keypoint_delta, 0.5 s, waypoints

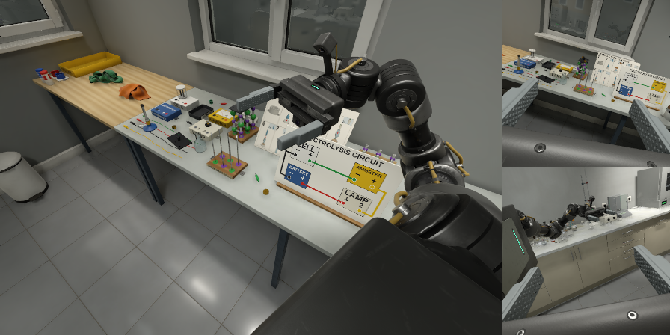R 18 196 312, -85 7 -52, -53 -5 85, 110. L -535 285 85, 43 7 90, 90 0 -43, 110. Base. Head -38 44. Camera 742, 0 69 72, 100 0 0

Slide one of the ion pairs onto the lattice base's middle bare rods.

R498502505500499499500500499 L498502506501500499501501499 B615491409 E501500
